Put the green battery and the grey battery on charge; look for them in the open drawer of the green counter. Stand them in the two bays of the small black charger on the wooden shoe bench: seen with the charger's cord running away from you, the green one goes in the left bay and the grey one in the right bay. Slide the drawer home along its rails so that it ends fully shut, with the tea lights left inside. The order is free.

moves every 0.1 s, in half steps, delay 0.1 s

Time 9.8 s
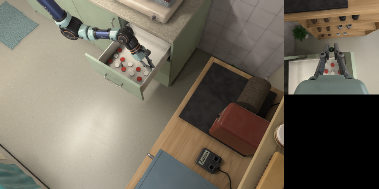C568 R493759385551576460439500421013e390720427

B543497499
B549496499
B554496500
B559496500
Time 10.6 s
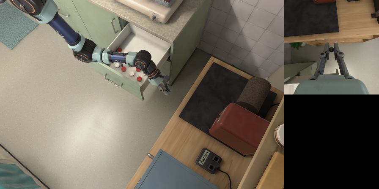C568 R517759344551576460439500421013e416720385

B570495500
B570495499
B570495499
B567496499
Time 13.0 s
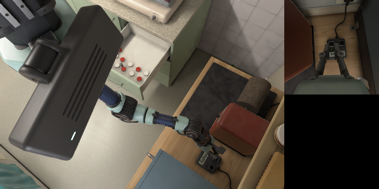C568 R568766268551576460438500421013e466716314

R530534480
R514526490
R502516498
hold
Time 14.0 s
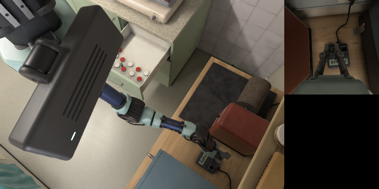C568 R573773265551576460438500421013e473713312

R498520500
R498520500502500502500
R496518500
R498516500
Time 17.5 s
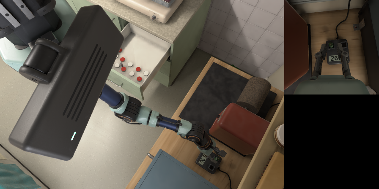C568 R565770269551577461439500420032e460718316

R409474555500498502500
R405480555
R403486555502498500500
R405488555502496502500
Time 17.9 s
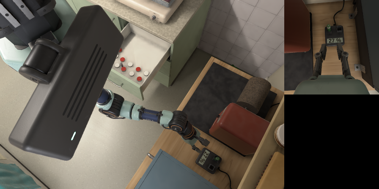C568 R546765281551577462440500420032e439723323

R405490557
R405494557500498502500
R409496553
R421498545500498500500
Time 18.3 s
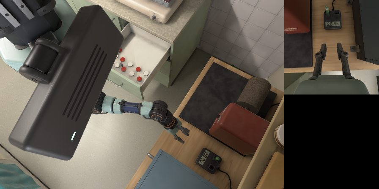C568 R525762293551578464442500419032e418721327

R444500533
R464500522
R482500512
hold
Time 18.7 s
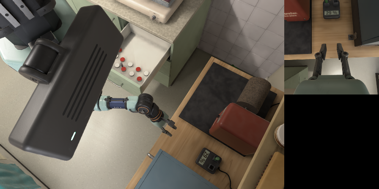C568 R514762299551578464443500418032e408719327

R500500500
hold
hold
B496500500
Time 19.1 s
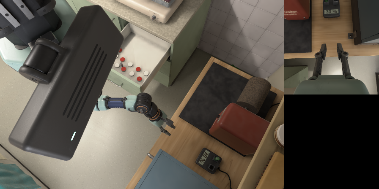C568 R514762299551578464443500418032e408719327

B490501500
B483502500
B476502500
B469502500
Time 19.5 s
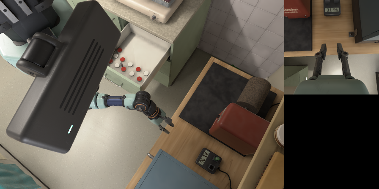C568 R511762304551578464443500418032e404719333

B463503500
B457503500
B451504500
B445504500
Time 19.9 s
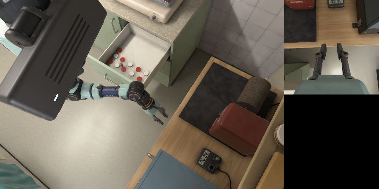C568 R503762318551578464443500418032e395719348

B440505499
B437505499
B435505500
B431505500
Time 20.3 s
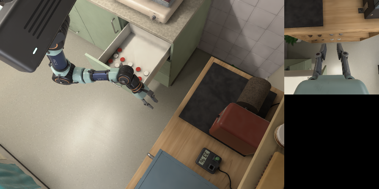C568 R490762340551578464443500418032e382719372

B430505500
R502500500500498500500 B428505500
R500500502 B427506500
B427506500
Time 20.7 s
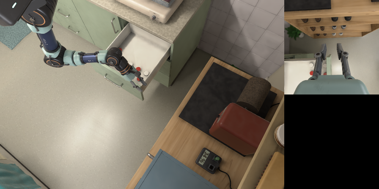C568 R474762368551578464443500418032e366719399

B429505500
B430505499
B432505499
B434505500
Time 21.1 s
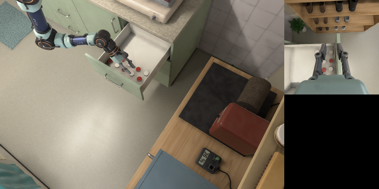C568 R458762394551578464443500418032e350719425

B438505500
B442505500
B446504500
B452504500
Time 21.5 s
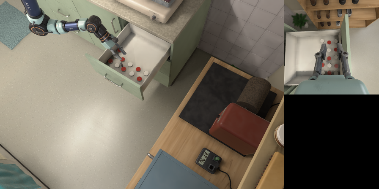C568 R445762417551578464443500418032e337719448

B458503500
B464503500
B470502500
B477502500
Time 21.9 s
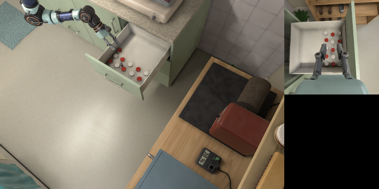C568 R436762433551578464443500418032e329719462

B484501500
B491501500
R500500498
hold
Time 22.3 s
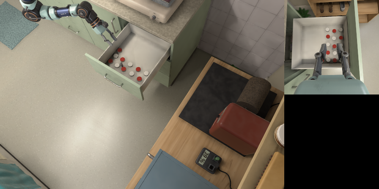C568 R433762438551578464443500418032e327719466

hold
hold
R500514500
R500532500
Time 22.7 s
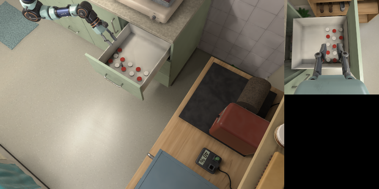C568 R433762438552578464443500418032e327719466

R500556498
R500574498500500500503
R500588498
R500596498500500500503
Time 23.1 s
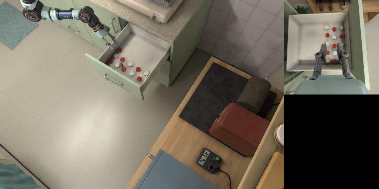C568 R433776437551578464443500418035e329719466

R500600498
R498598500
R498592500
R500578500
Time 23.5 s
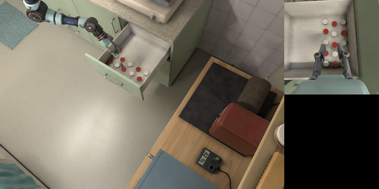C568 R433797437551578464443500418036e335721465

R500558500
R500538500
R498518500
R500506500
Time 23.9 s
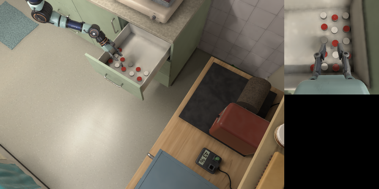C568 R433808437551578464443500418035e339722465

hold
hold
R504514498
R506530496
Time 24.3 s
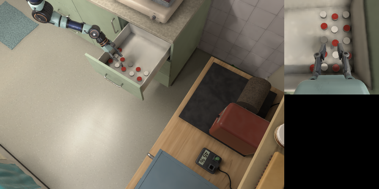C568 R433810437551578464443500418035e340722465

R510548494
R508560494
R506556496
R504544498
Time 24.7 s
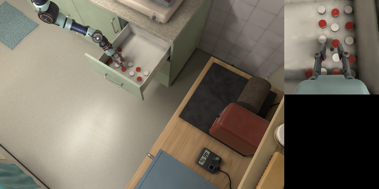C568 R435821435551578464443500418036e351723464

R502532500
R500520502
R498516502
R500512500
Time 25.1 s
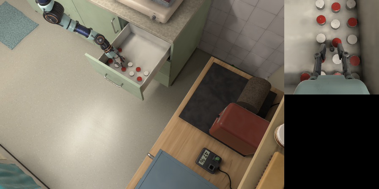C568 R435826436551578464443500418035e356723463

R502506500502500500500
hold
hold
R498500500500500500464
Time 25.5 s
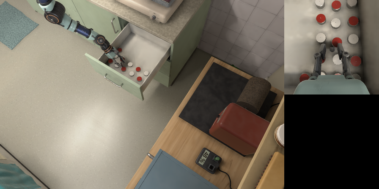C568 R436827436551578465443501418036e357723463

hold
hold
hold
hold
